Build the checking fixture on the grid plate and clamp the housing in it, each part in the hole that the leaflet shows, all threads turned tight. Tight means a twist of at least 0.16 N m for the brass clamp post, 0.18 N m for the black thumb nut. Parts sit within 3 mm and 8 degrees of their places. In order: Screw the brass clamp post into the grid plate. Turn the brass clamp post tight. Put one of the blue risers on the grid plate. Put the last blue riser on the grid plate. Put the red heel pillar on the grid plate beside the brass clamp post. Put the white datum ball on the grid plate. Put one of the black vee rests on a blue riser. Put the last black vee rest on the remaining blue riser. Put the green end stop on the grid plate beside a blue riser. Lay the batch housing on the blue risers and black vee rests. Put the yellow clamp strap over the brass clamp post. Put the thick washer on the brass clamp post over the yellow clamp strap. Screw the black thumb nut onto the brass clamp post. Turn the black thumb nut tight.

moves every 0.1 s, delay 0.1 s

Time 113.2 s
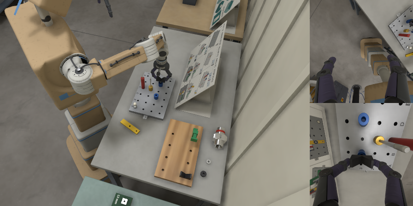C557 R511779474500600499404500527050t500467646i500534646e492679430 L431703537500600500555500416126t500575646i500426647e380630555

R499506498
R499506498e497512502
R499506499e496513503
R499505498e497512504
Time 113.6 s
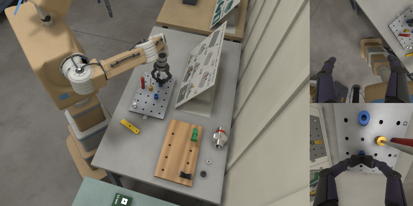C557 R511782474500600499404500527050t500467646i500534646e491682431 L431702537500600500555500416126t500575646i500426647e380630555

R498502498
hold
hold
hold
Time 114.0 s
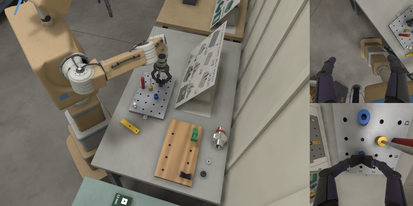C557 R511783474500600499404501527051t500467646i500534646e490685431 L431703538500600500555500416126t500575646i500426647e380630555

R499500498t500507499i500489499
Rt500499500i500499500
Rt500498500i500502500
Rt500496500i500504500
Rt500493500i500507500
Rt500493500i500507500
Rt500496500i500504500
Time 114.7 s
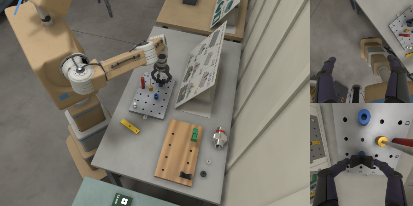C557 R511784474500600499404500527059t500462646i500538647e490685431 L431703538500600500555500416126t500575646i500426647e380630555

Ri500501500
hold
hold
R499489498
R499478498t500498500i500501500
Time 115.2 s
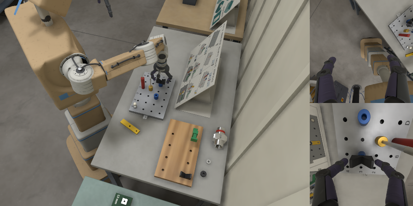C557 R511784474500600499404501527067t500458646i500542647e490685431 L431703538500600500555500416126t500575646i500426647e380630555

R502466494
R505458487
R513454473
R520456461
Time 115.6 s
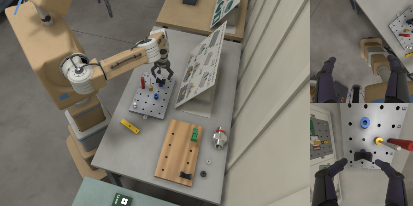C557 R512771472501600499404501527069t500456646i500542647e494676426 L431703538500600500555500416126t500575646i500426647e380630555

R523465451
R525472444500500501500
R524480440e509483454
R523486438
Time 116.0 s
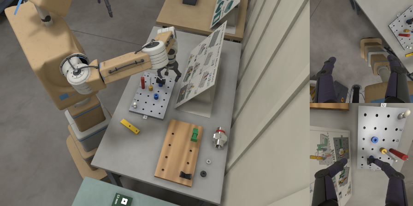C557 R522756453501600500404501527070t500456646i500542647e501665407 L431703537500600500555500416126t500575646i500426647e380630555

R520491438
R519494437
R517497438
R515500436
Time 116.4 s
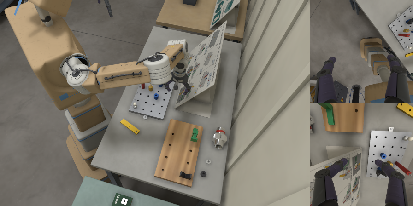C557 R532752427500600500404500527070t500456646i500542647e503661386 L431702537500600500555500416126t500575646i500426647e380630555

R513503435
R512504435500500500500
R509506437
R507509436
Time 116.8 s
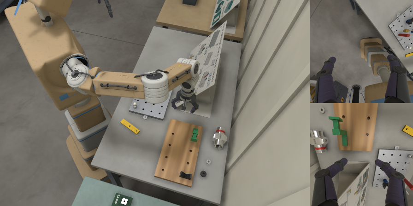C557 R539753400500600501404500527070t500456646i500542647e500663367 L431702537500600500555500416126t500575646i500426647e380630555

R505511436e490517471
R504512438
R501515438
R500517439e493518483
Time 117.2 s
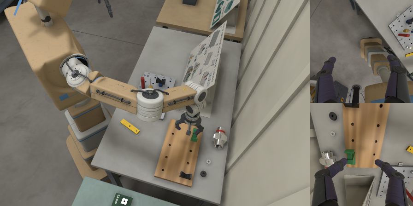C557 R542759372499600501404499527070t500456646i500542647e495669353 L431702537500600500555500416126t500575646i500426647e380630555

R497520439e493520488
R495523442e497519493
R495525449500500499500e500521499
R495525458e503523505
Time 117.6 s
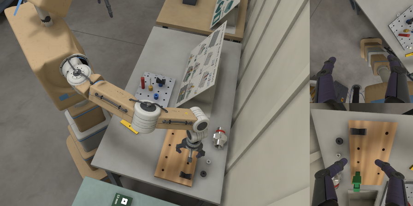C557 R542768346499600501404499527070t500456646i500542647e492676347 L431702537500600500555500416126t500575646i500426647e380630556

R495525469
R495523479
R496518489
R497513496
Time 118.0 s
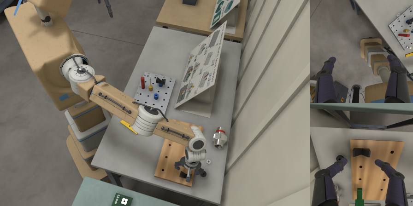C557 R541779332499600501404499527070t500456646i500542647e493685350 L431702537500600500555500416126t500575646i500426647e380630556

R498506500
hold
hold
hold
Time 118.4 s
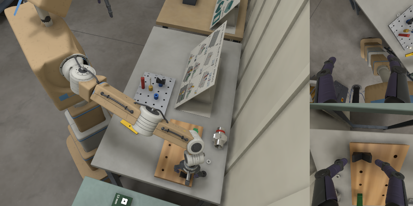C557 R540783330500600501404500527070t500456646i500542647e493688351 L431702537500600500555500416126t500575646i500426647e380630556

hold
hold
R497497502
R497497503
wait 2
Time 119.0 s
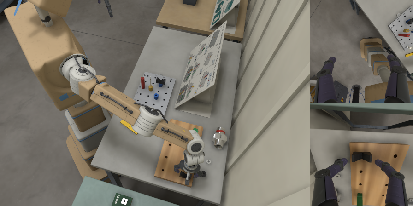C557 R540783331500600501404500527070t500456646i500542647e493688350 L431702537500600500555500416126t500575646i500426647e380630556

R497498501
hold
hold
hold
R497505500
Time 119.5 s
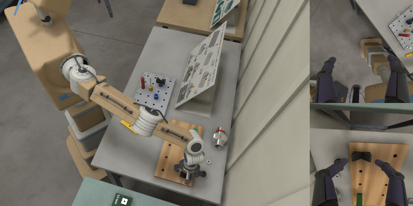C557 R540783331500600501404500527070t500456646i500542647e493688350 L431702537500600500555500416126t500575646i500426647e380630556

R496512500t500506500i500494500
R497515500t500503500i500496500
R498513500499500500500t500512499i500483498
R498507501t500505500i500495500
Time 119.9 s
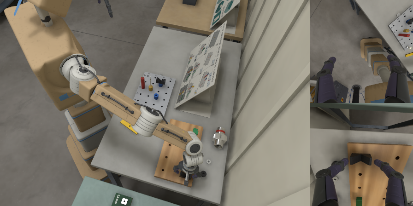C557 R540788331500600501404499527063t500460646i500539647e493691352 L431702537500600500555500416126t500575646i500426647e380630556

R498501501t500505500i500495500
Rt500506500i500490499
Rt500517496i500474493
Rt500525493i500463487
Rt500522494i500467489
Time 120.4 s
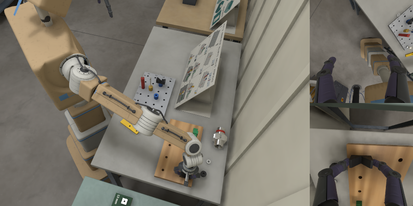C557 R540790331500600500404500527050t500466646i500532646e494694354 L431702537500600500555500416126t500575646i500426647e380630555

R497497501t500520495i500471491
R497491501t500518496i500473492
R498485501t500516496i500475493
R497480502t500515497i500477494
R496477505i500478494
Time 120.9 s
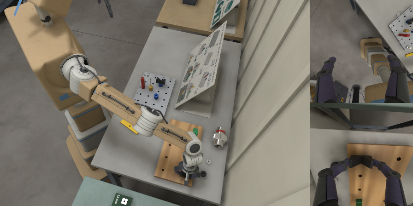C557 R540787331500600500404500527050t500466646i500532646e493689351 L431702537500600500555500416126t500575646i500426647e380630556

R493473515
R489472529t500514497
R484473544i500479495
R481475555
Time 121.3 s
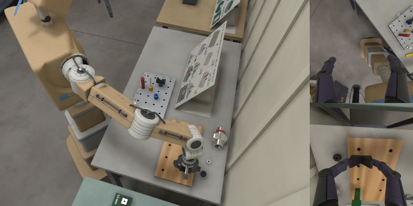C557 R538778337500600500404500527050t500465646i500532646e489682344 L431702537500600500555500416126t500575646i500426647e380630556

R480479561
R480484564
R480487565
R479490565e517495521 Le501500499
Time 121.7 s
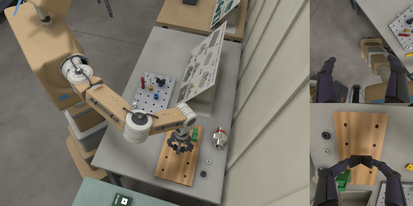C557 R531769361501600499404501527050t500465646i500532646e486678340 L431702537500600500555500416126t500575646i500426647e380630555

R478492566500501502500
R478493566
R478496566e524495541 Le502500499
R478497567500500501500e525493546
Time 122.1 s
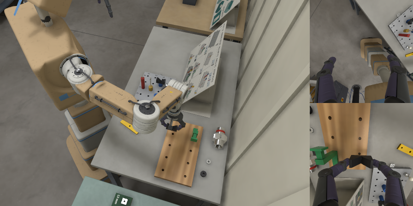C557 R522766389500600499404500528050t500465646i500532646e494677350 L431703537500600500555500416126t500575646i500426647e380630555

R479498565e522490552
R479501564e518492557
R479503564
R479506562
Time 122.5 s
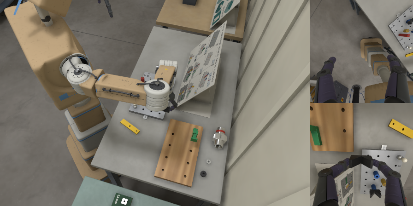C557 R514766416500600498404500528050t500465646i500532646e503673371 L431702537500600500555500416126t500575646i500426647e380629555

R481508558
R483510550
R486513539500500500500
R490514529
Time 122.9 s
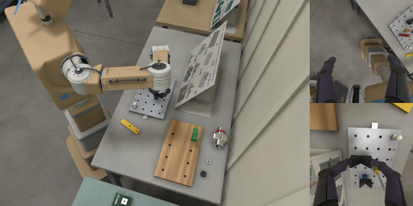C557 R506770441499600498404500528050t500465646i500532646e504676395 L431703537500600500555500416126t500575646i500426647e380630555

R494514517
R497511507
R498506502
hold
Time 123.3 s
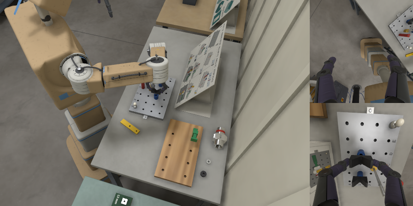C557 R503776450499600497404500528050t500465646i500532646e503681405 L431703537500600500555500416126t500575646i500426647e380630555

hold
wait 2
R500498499
R500498498
R500499497
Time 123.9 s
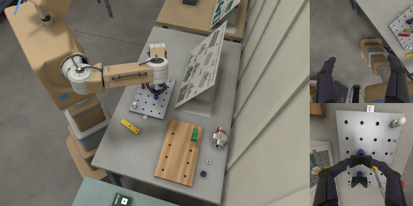C557 R503777450499600498404500528050t500465646i500532646e503681405 L431703537500600500555500416126t500575646i500426647e380630555

R499499498
hold
hold
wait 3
R499502499501500500500
